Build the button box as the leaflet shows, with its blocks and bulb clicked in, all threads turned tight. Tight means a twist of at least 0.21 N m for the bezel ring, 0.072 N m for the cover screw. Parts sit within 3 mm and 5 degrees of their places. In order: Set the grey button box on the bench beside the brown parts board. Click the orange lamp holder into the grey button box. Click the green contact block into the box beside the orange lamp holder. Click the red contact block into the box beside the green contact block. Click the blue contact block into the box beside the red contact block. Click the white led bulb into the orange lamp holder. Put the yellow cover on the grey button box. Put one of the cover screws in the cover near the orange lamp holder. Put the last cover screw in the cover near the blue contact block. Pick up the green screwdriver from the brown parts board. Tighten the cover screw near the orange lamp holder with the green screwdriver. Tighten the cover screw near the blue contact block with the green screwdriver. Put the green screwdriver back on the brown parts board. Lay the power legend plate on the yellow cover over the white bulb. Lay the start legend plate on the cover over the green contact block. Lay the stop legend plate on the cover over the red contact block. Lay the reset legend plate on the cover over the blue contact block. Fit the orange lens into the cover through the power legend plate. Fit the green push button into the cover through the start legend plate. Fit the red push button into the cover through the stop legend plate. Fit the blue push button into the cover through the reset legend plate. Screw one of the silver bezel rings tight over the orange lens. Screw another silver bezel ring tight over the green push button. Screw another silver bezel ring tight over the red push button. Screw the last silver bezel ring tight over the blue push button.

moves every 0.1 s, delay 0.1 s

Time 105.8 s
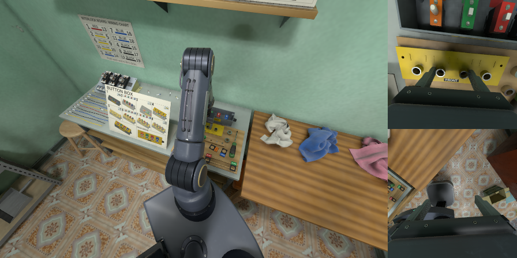C555 R617598229500600500550500414110e562533174 L516688384500600500595500468081e503560350 E560555

L500499500500500500493
hold
hold
L499499499500500499504
hold
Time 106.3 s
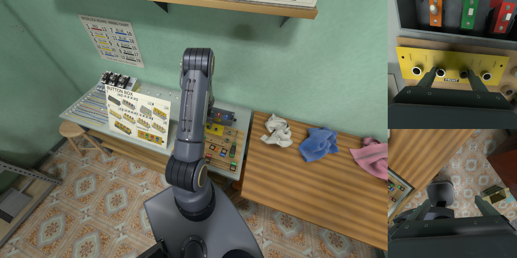C555 R617598229500600500550500414110e562533174 L516688384500600500595500468077e503560351 E560555

hold
L500499499
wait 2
L500491499
L500481499
L500467500
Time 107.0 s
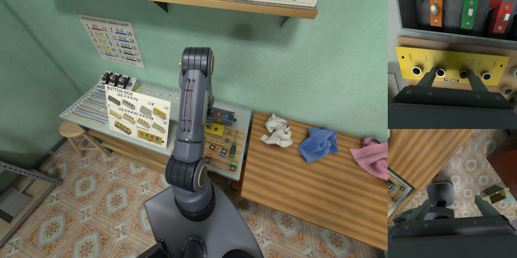C555 R617598229500600500550500414110e562533174 L516687384500600500595499468077e502559350 E560555

L501455500
L504448505
L510449512
L521463525500501501500
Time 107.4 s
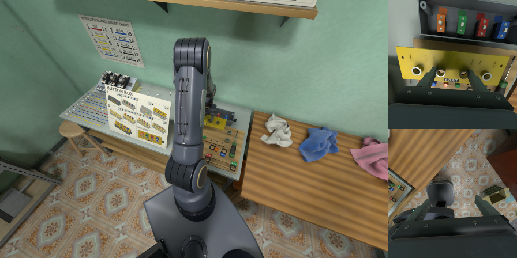C555 R617597229500600500550500414110e562533174 L517669385501600500595499468077e498550342 E560555

L531478537
L535495542500502500500
L534504540
L525515529
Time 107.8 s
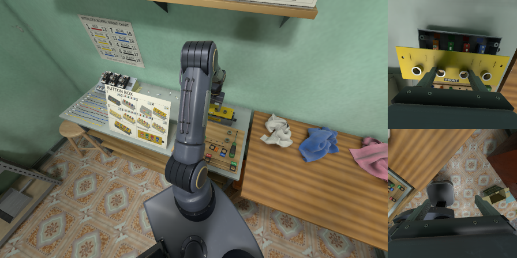C555 R617598229500600500550500414110e562533174 L530662400500600499594500466077e503552344 E560555

L515522518
L506523508
L502517502
L500509499
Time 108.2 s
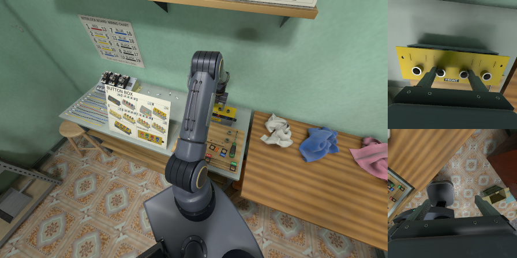C555 R617597229500600500550500414110e561533174 L535671407500600499594500466077e510563351 E560555

hold
hold
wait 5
L500499499
L500501499
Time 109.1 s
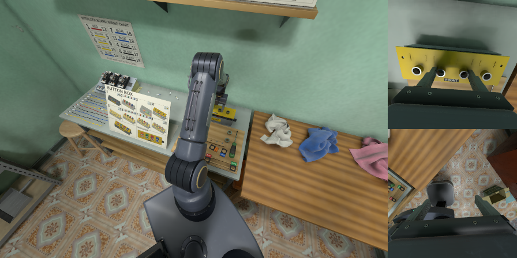C555 R617597229500600500550500414110e561533174 L536673407500600499594500466077e510564352 E560555

L500502499
L499503499
L499503499
L499503498
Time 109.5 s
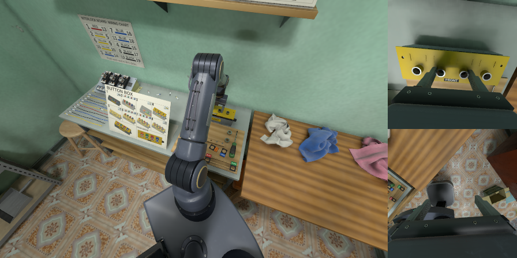C555 R617598229500600500550500414110e561533174 L536674407500600500594500466077e510565353 E560555

L500503498
L500503499
L500503499
L500503499
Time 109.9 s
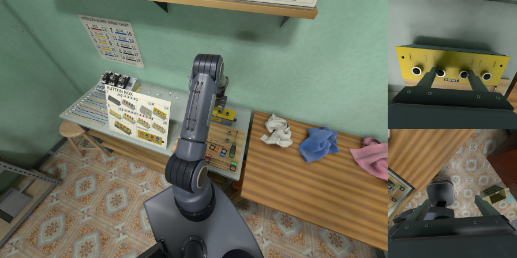C555 R617598229500600500550500414110e561533174 L536677407500600499594500466077e511566353 E560555

L500503499
L500502499501500500500
hold
hold
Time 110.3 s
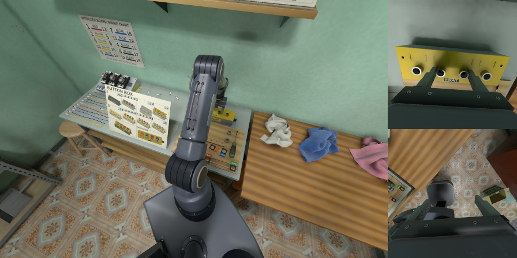C555 R617598229500600500550500414110e561533174 L536678407500600500594500466077e511567354 E560555

L499500499500500500513
hold
hold
hold
hold
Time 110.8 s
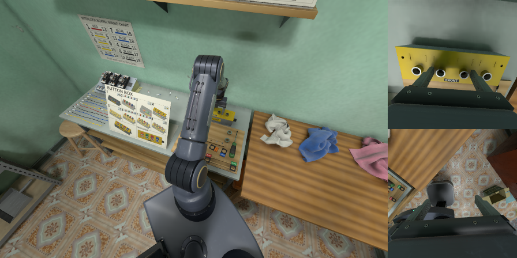C555 R617598229500600500550500414110e561533174 L536678407500600500594500466090e511567354 E560555

hold
L500490499
L500479498
L499464492
L499458481500500500493
